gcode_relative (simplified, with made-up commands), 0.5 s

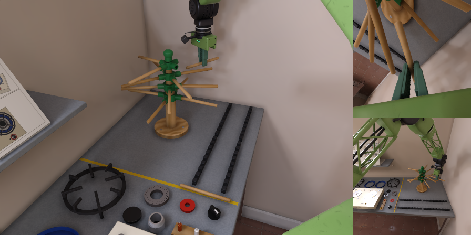R 961 -95 245, 1 -3 -100, 99 13 1, 10. Base. Camera 24 465 688, 76 -35 -54, -43 -90 -3

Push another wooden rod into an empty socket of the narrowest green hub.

G91 G1 X2.7 Y44.7 Z40.1 A-0.3 B0.0 C10.7 S0.0
